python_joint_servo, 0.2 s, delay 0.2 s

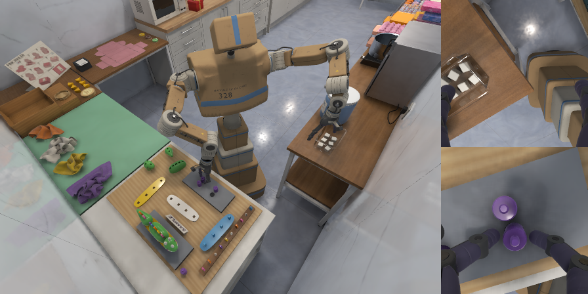R joints 95 24 -126 102 -69 -10 -26, 373 -299 859, 6 -26 -96, -97 -22 0, 31, tips 0 -24 145, 0 24 147. L joints 123 38 -127 89 -74 25 -134, 431 359 1041, 0 0 -100, 0 -100 0, 126, tips 0 75 146, 0 -74 147. Torso joints 550. Base. Camera 997 -312 1915, -60 13 -79, 29 96 -7
right.servo_j([1.660, 0.414, -2.196, 1.773, -1.213, -0.168, -0.447])
right.gripper.move(0.031)
right.move_thumb(0.000, -0.024, 0.145)
right.move_index(0.000, 0.024, 0.147)
left.servo_j([2.144, 0.665, -2.219, 1.551, -1.300, 0.437, -2.338])
left.gripper.move(0.126)
left.move_thumb(0.000, 0.075, 0.146)
left.move_index(0.000, -0.074, 0.147)
torso.move(0.550)
base.move(0.000, 0.000, 0.000)

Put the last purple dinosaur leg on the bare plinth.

right.servo_j([1.735, 0.436, -2.161, 1.843, -1.271, -0.117, -0.416])
right.gripper.move(0.032)
right.move_thumb(0.000, -0.025, 0.146)
right.move_index(0.000, 0.025, 0.147)
